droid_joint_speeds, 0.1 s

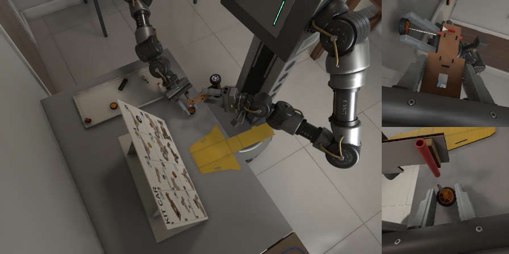R joints 55 28 -91 98 -31 5 -125, 411 30 27, -13 83 -55, 99 6 -15, 30. L joints 14 46 -72 132 13 -23 -62, 362 53 113, 55 -80 -24, 16 -19 97, 59. Torso joints 766. Base. Camera 801 436 1032, -31 -31 -90, -79 61 6

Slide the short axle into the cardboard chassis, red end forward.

[-0.01, -0.07, 0.00, -0.05, 0.01, -0.02, 0.00, 0.77, 0.00, 0.00, 0.00, 0.00, 0.00, 0.00, 0.00, 0.49, 0.000, 0.000, 0.000, 0.00]
